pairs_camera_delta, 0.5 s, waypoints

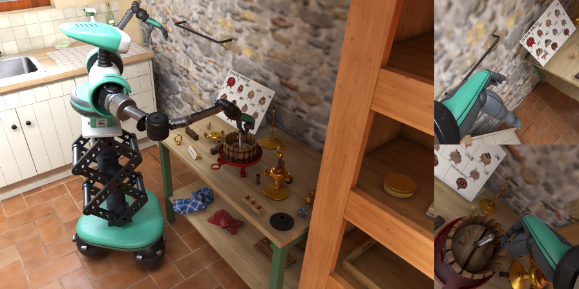R 137 -57 1817, 10 84 54, 81 -38 44, 0, tips 15 41 123, 17 53 124, 6 44 69, -10 41 61, -21 40 55. L -368 -644 2266, 0 84 54, -95 17 -26, 96, tips 15 12 123, 21 -106 124, 4 -106 125, -13 -107 122, -28 -104 102. Base. Camera 1889, -1 -84 -55

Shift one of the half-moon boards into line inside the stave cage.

R: position x=+0 y=+61 z=+39 rotation rx=-0.1 ry=+0.2 rz=-0.2 thumb thumb_x=+0 thumb_y=-6 thumb_z=+1 index index_x=-1 index_y=+4 index_z=+1 middle middle_x=+0 middle_y=+0 middle_z=+5 ring ring_x=+0 ring_y=+0 ring_z=+5 little little_x=+0 little_y=-1 little_z=+3 | L: position x=+0 y=+0 z=+0 | base forward=+0 left=+0 turn_left=+0.0
